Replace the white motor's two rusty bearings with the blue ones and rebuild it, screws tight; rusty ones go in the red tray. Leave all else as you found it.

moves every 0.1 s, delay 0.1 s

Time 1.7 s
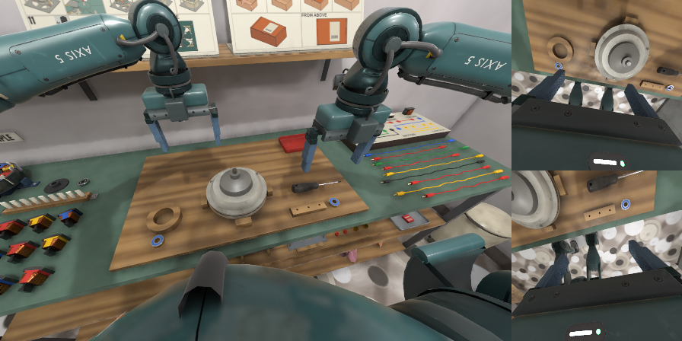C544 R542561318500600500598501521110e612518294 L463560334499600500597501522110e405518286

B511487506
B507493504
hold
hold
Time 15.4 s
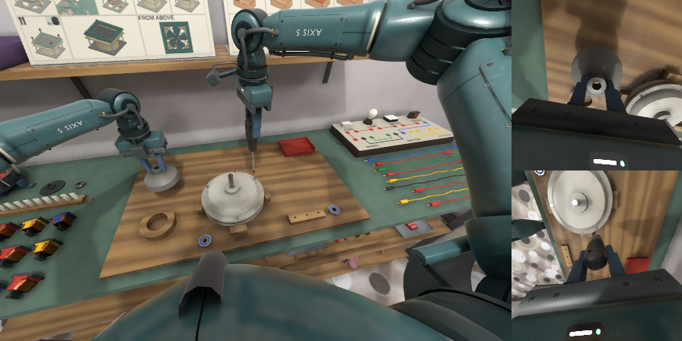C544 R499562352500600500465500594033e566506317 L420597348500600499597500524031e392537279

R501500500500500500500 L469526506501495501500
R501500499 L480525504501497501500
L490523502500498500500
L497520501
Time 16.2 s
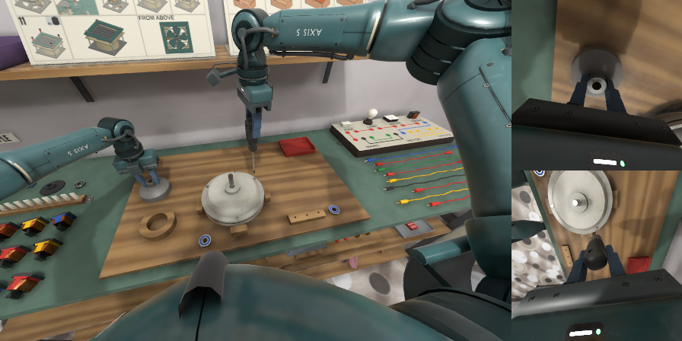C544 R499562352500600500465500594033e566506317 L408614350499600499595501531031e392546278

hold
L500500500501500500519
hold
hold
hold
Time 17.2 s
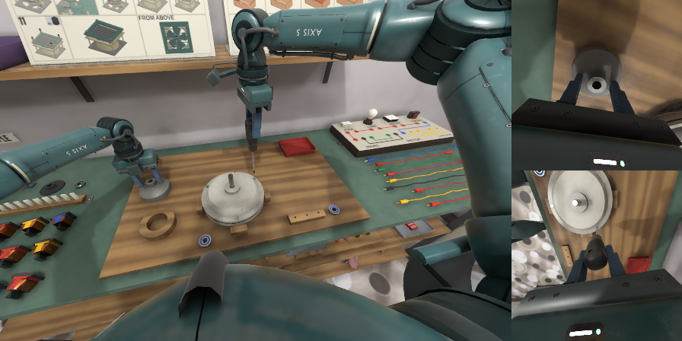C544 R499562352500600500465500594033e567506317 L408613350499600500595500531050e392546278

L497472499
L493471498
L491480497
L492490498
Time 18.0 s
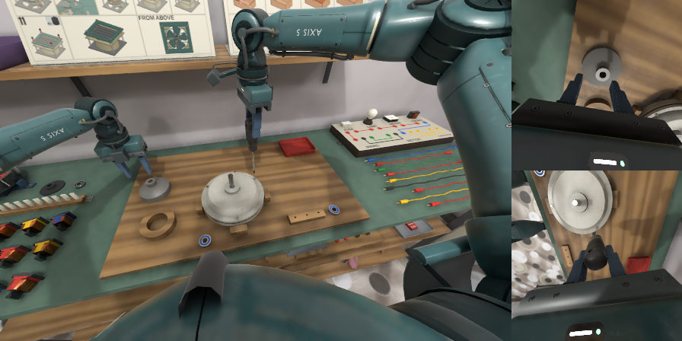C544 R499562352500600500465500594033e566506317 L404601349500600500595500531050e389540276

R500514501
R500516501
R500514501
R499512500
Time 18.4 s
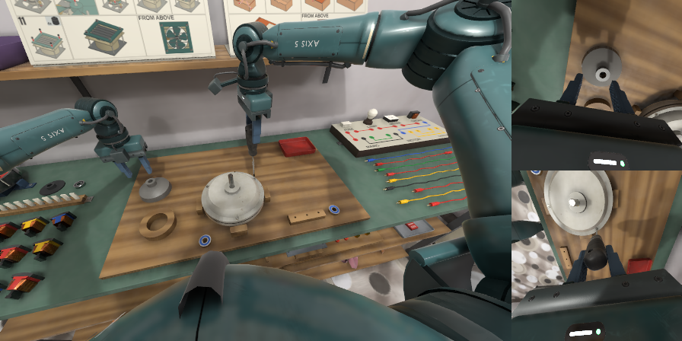C544 R499567353500600500465500594033e567508318 L404601349499600500595500531050e389540276

R499511500
R500507500
hold
hold
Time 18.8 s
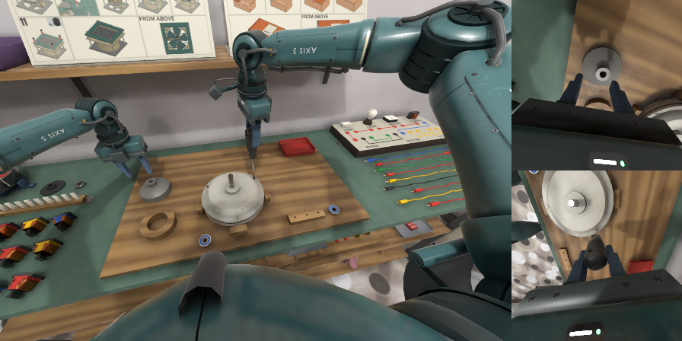C544 R499569353500600500465500594033e566509319 L404601350499600500595500531050e389540276

hold
R501505500500476500500
R502504500500453500500
R502504500500443500500
R502504500500442500500
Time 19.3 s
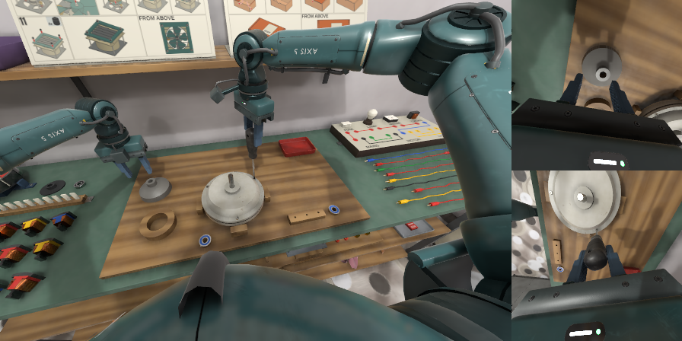C544 R499569352499600500436500577033e567511319 L404601349500600500595500531050e389540276

R502504501500442500500
R502504502500443500500e503505501
R502504502500442500500
R502503502500442500500
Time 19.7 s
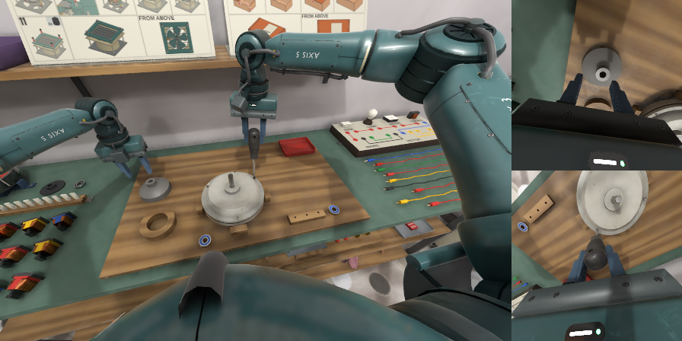C544 R500570353499600499400499502033e568514320 L404601349499600500595500531050e389540276

R502503502501442500500
R502503502501442500500
R501503503500442500500
R500503503500442500500
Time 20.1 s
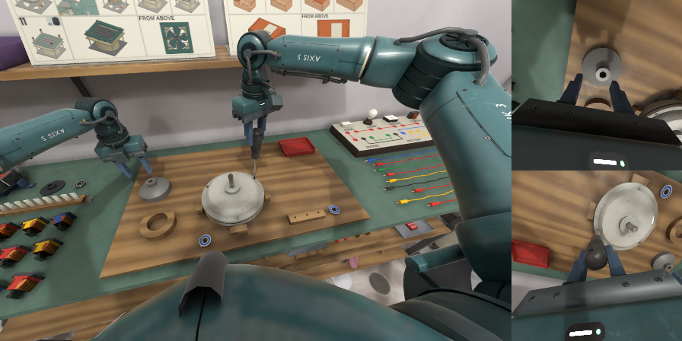C544 R500570353498600499433498426033e569517321 L404601349499600500595500531050e389540276

R500503502501441500500
R500503502501442500500
R499503503501442500500e498503501
R499503502501442500500
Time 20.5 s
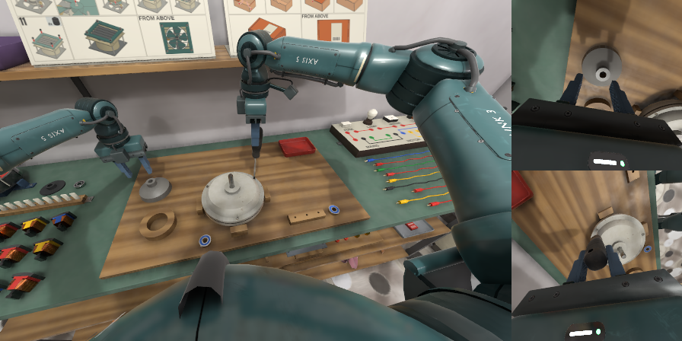C544 R500570354499600498513498401033e569520322 L404601349499600500595500531050e389540276

R499503502501442500500
R498503502501442500500
R498503501501442500500
R498503501501442500500
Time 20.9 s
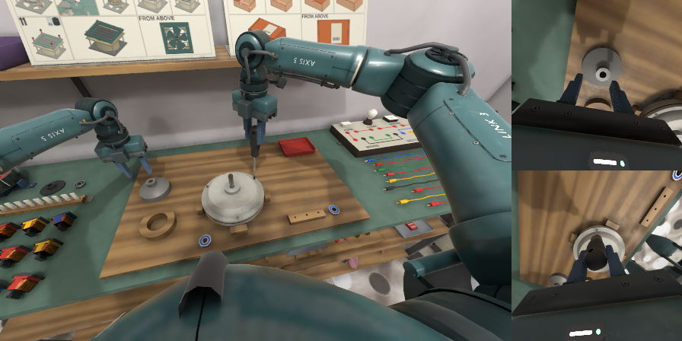C544 R499570354500600498583499444033e567522322 L404601349499600500595500531050e389540276

R499503501501442500500
R499503500501446500500
R499503500501465500500
R500503501500487500500
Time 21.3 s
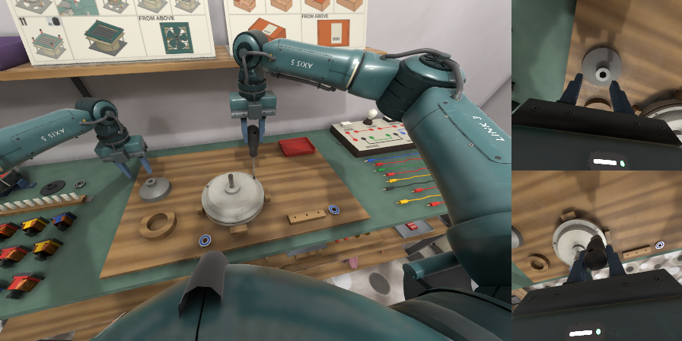C544 R499570354500600499597500524033e567523323 L404601349499600500595500531050e389540276

hold
hold
R500497500
R500492500501504500500
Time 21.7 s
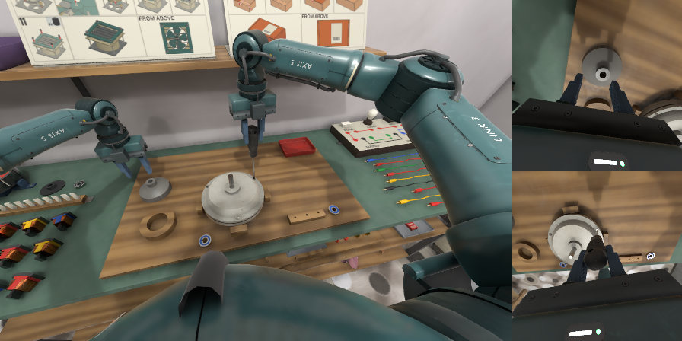C544 R499570354500600499594500535033e567524323 L404601349499600500595500531050e389540276

R501492500501524500500e501490498
R501496500500545500500
R502499501499555500500
R501500501500557500500
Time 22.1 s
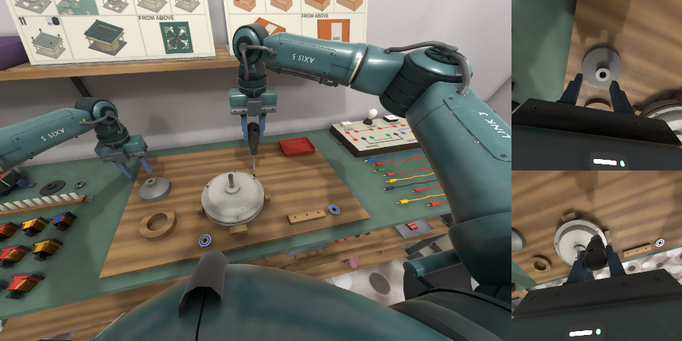C544 R499567354500600499600500501033e567521322 L404601349500600500595500531050e389540276

R502500500500558500500
R502500499500557500500
R502500499500557500500
R501500499500557500500e502493498
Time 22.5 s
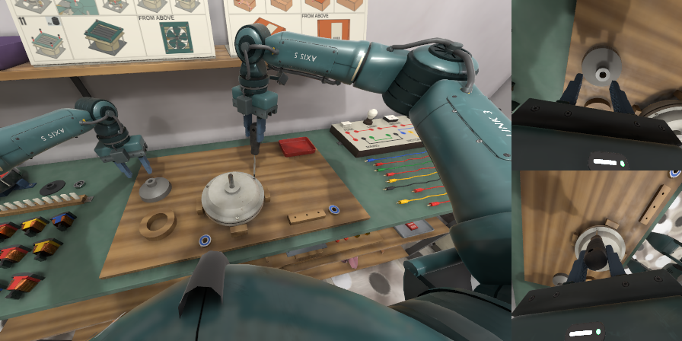C544 R500567354499600498567499425033e568520322 L404601349500600500595500531050e389540276

R501499499500558500500
R501499499500558500500
R500500498500558500500
R500500498500557500500
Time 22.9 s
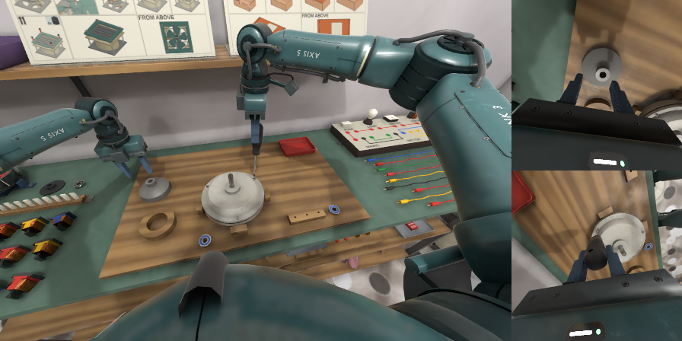C544 R500567354499600499487499401033e569517321 L404601349500600500595500531050e389540276

R500500498500557500500
R500500499500557500500e499491498
R499500499499557500500
R498499498499558500500
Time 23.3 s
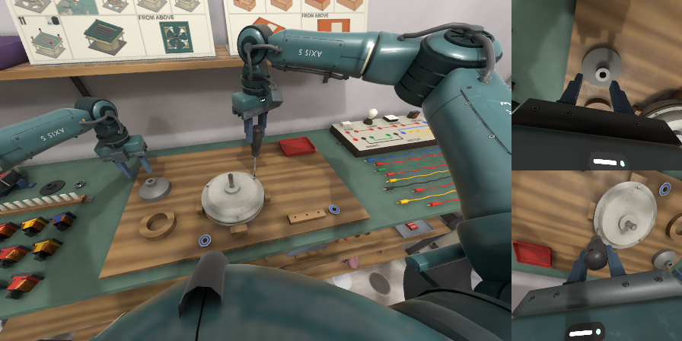C544 R500567353498600500417498444033e569515320 L404601349499600500595500531050e389540276

R498499499500558499500
R498500499500558499500
R499500500500557500500e497490497
R499500500500557500500
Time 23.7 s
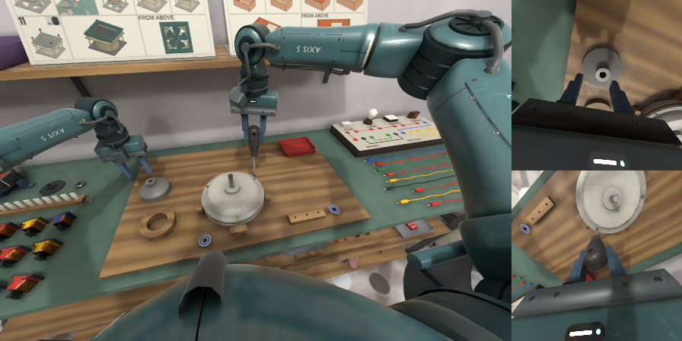C544 R499567352499600500404499527033e568512319 L404601349499600500595500531050e389540276

R498499500500558500500
R498501500500554500500
R499505501500533500500
R500509500499508500500
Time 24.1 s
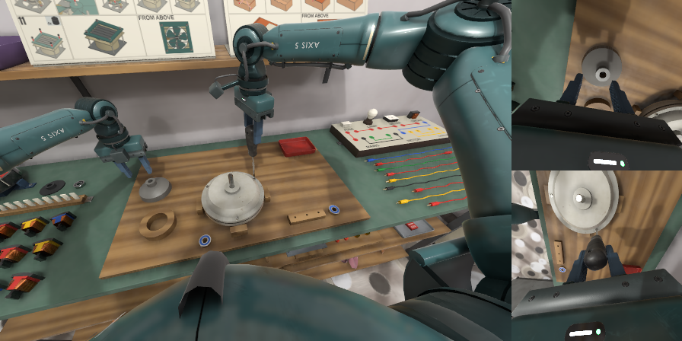C544 R499567352499600501455499589033e567508318 L404601349500600500595500531050e389540276

R501507500499478500500
R502503500500455500500
R502503500501445500500
R502503500501442500500e504506502
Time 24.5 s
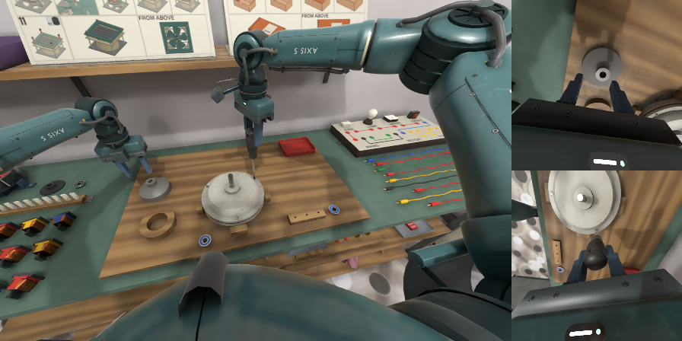C544 R499569352499600500436500577033e567510319 L404601349500600500595500531050e389540276

R502503501501441500500
R502503502500442500500
R502503502500442500500
R502503502501442501500
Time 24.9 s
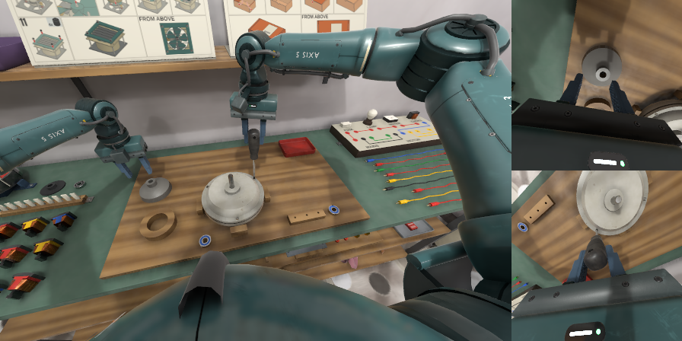C544 R500570352499600499400499502033e568513320 L404601349499600500595500531050e389540276

R502503502501441501500 L500500500
R501503503501441500500
R500503503501442500500
R500503503501442500500e500505501
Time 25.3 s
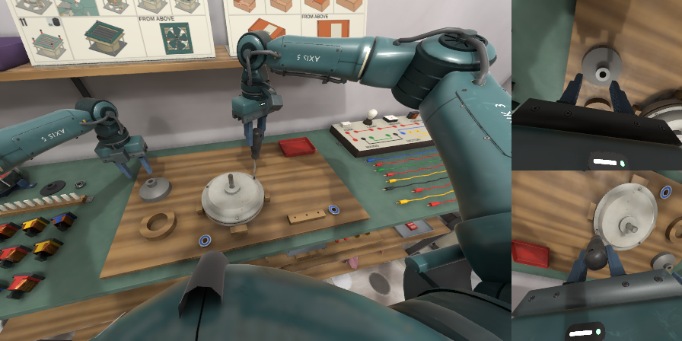C544 R500570353499600499433498426033e569517321 L404601349499600500595500531050e389540276

R500503503500441501500
R500503503500441501500
R499502502501442501500
R499502501501442501500
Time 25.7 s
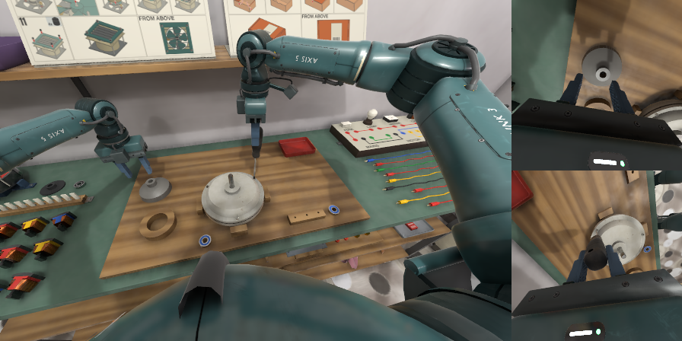C544 R500570354499600498512498401033e568519321 L404601349499600500595500531050e389540276

R498502501501441500500
R498502501500441500500
R498502501500441500500e497503501
R499502500500442501500
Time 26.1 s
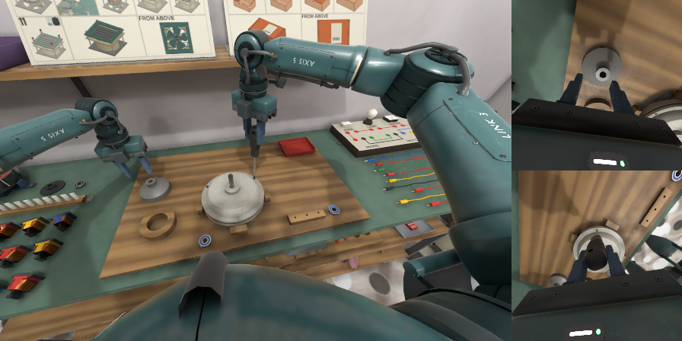C544 R499570354500600498583499444033e567522322 L404601349500600500595500531050e389540276

R499502500500442501500
R499502500500446500500
R499502500500465500500
hold
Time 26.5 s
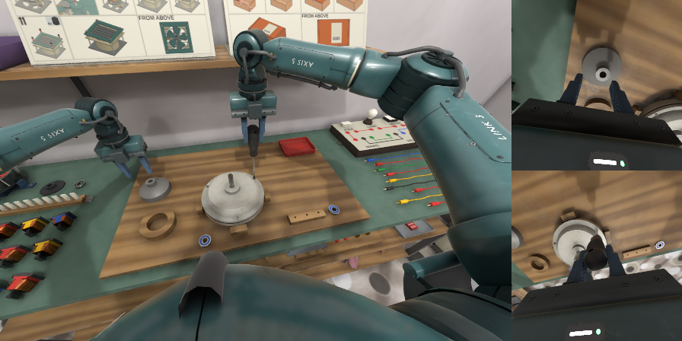C544 R499569354500600499597500524033e567523322 L404601349499600500595500531050e389540276

R500502500500497500500
hold
hold
R500497500
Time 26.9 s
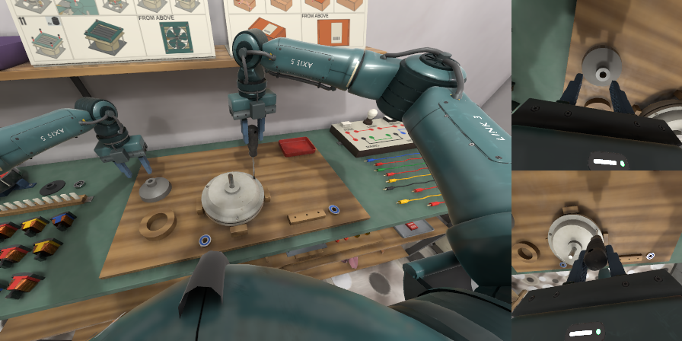C544 R499569354500600499594500535033e567523322 L404601349499600500595500531050e389540276

R501492500500504500500
R501492501500524500500
R501497501500545500500e502493498
R501500501500555500500
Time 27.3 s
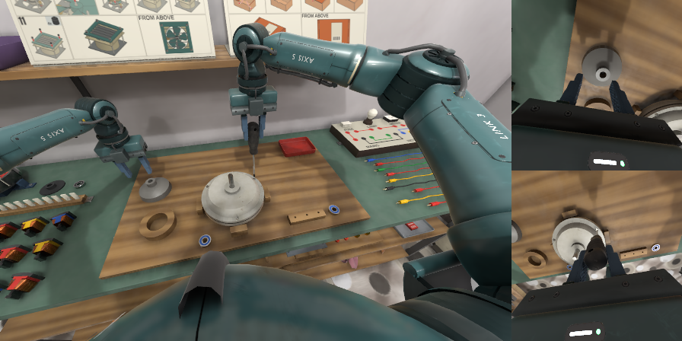C544 R499567354500600499599500511033e567522322 L404601349499600500595500531050e389540276

R502499500500557500500
R502500500500557500500
R502500500500557500500
R502499499500557500500
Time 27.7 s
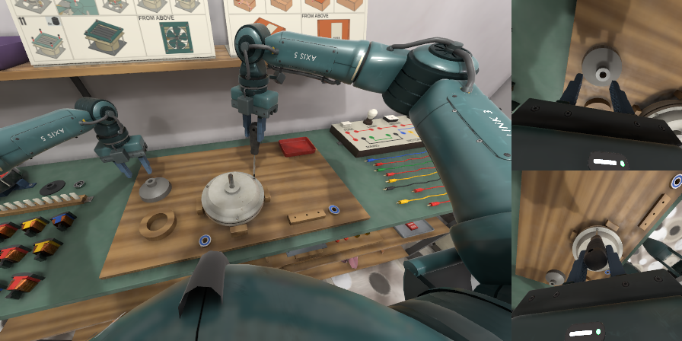C544 R500567354499600499575499433033e568520322 L404601349499600500595500531050e389540276

R501499499500558500500e502492498
R501500499500557500500
R500500499500558500500
R500500498500558500500
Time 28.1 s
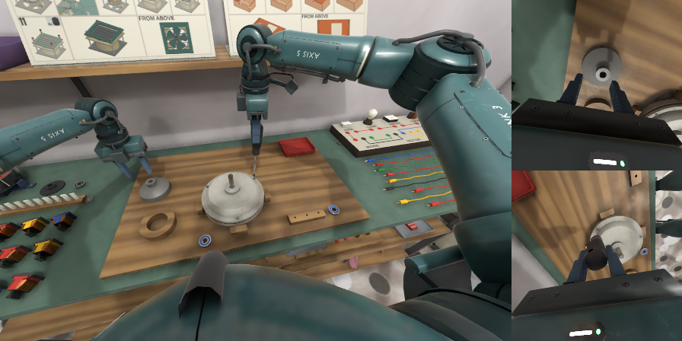C544 R500567354499600499499499400033e569518321 L404601349500600500595500531050e389540276

R500500498500558500500
R500500498499558500500e500490497
R500500498499557500500
R499499499500557499500
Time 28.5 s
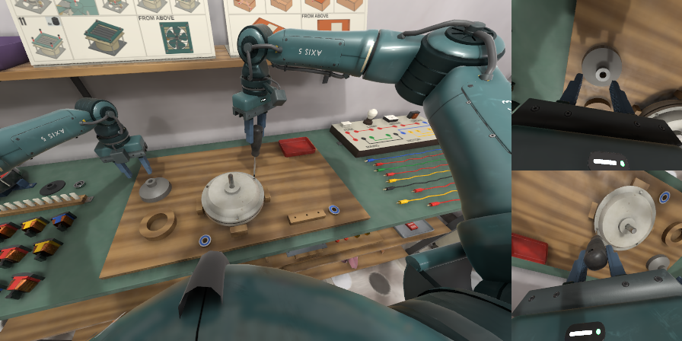C544 R500567353498600499423498436033e569515320 L404601349499600500595500531050e389540276

R499499499500557499500
R498500499500557500500
R498500499500558500500
R499499500500557500500
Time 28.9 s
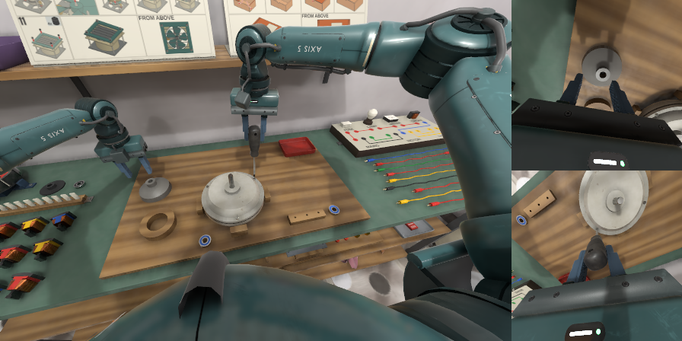C544 R500567352499600500401499516033e568512319 L404601349499600500595500531050e389540276

R499500500500557500500
R498500500500558500500e495490497
R498501500499554499500
R499505501499534500500
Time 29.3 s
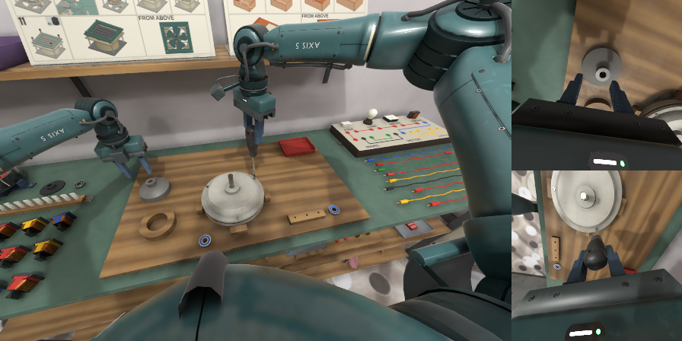C544 R499567352499600500447499585033e567508318 L404601349499600500595500531050e389540276

R500509500500508500500
R502507500500478500500
R502503500500455500500
R502503500500444500500
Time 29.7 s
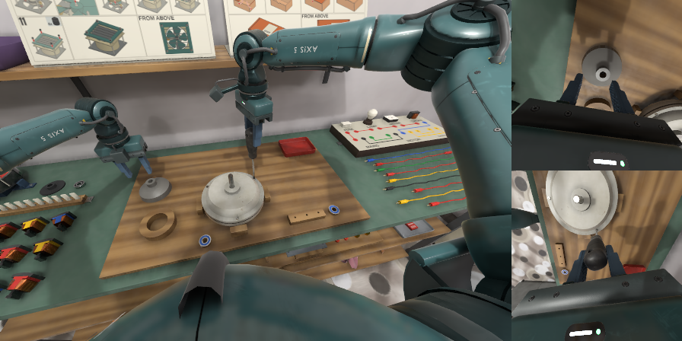C544 R499569353499600500444500583033e567508318 L404601349500600500595500531050e389540276

R502503500501441500500
R502503500501442500500e504507502
R502503501500442500500
R502503502500442500500
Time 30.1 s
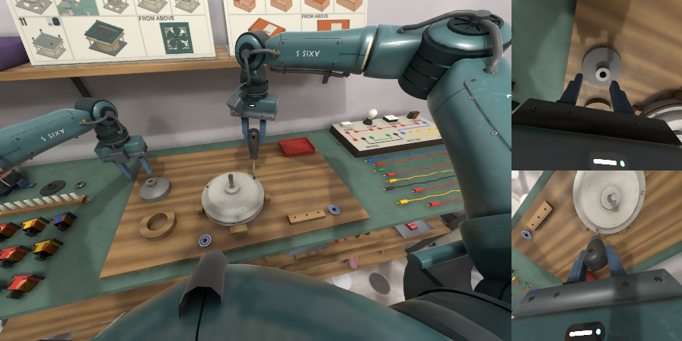C544 R500570352499600500401499513033e568512319 L404601349500600500595500531050e389540276

R502503502500442500500
R502503502500441501500
R501502502500442501500
R501502502500442500500e500505501
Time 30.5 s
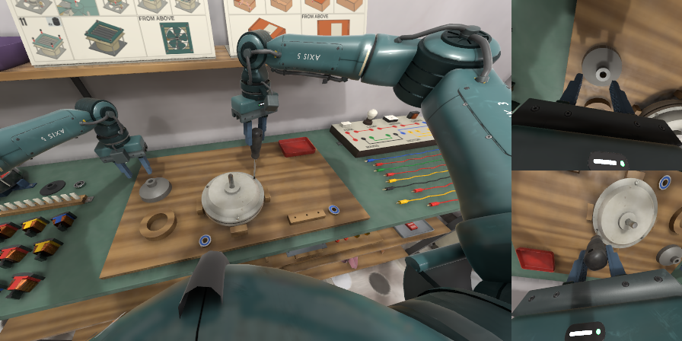C544 R500570353498600499425498434033e569516320 L404601349499600500595500531050e389540276

R500502502501441500500
R500502502501441500500
R500502503500441500500
R499502503500442500500
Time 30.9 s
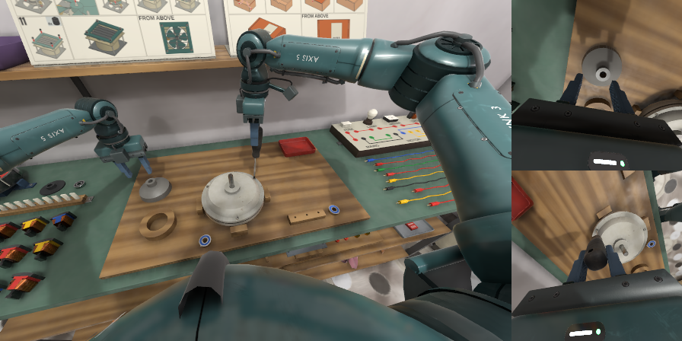C544 R500569353499600498502498400033e569518321 L404601349500600500595500531050e389540276

R499502502500442500500
R499502501501442501500
R499502501501441501500e500503501
R499502501500442500500
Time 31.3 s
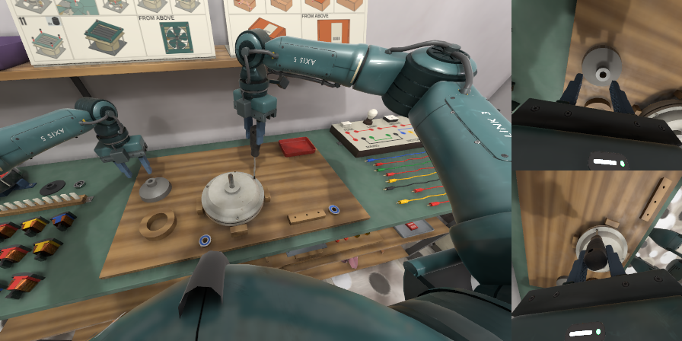C544 R500569354500600498577499436033e568521322 L404601349499600500595500531050e389540276

R498502500500442500500
R498502500500441500500
R499502500500446500500
R500502500500466500500
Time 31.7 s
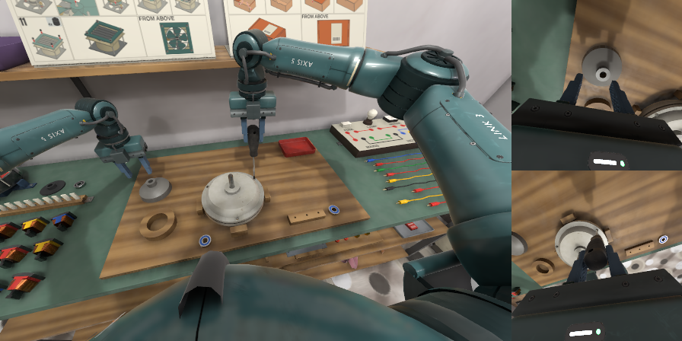C544 R499570354500600499599500515033e567522322 L404601349499600500595500531050e389540276

hold
R500502500500497500500
hold
hold
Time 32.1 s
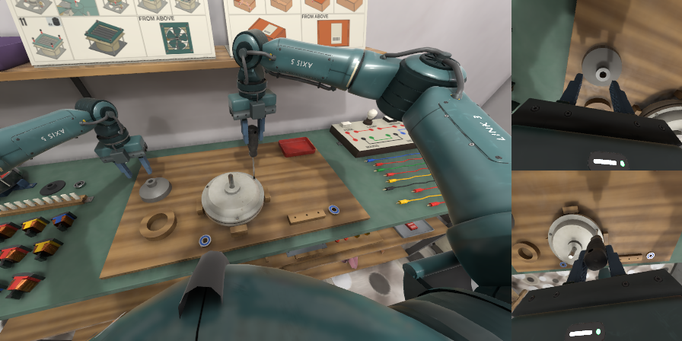C544 R499570354500600499594500535033e567523322 L404601349499600500595500531050e389540276

R501497500
R501492500500504500500
R501492500500524500500
R501496500500545500500e501492498
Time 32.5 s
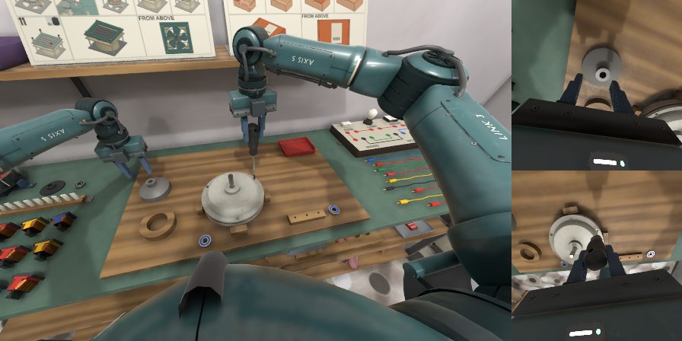C544 R499568354500600499596500528033e567522322 L404601349499600500595500531050e389540276

R501499501500554500500
R501500501500557500500
R502500500500557500500
R502499500500558500500
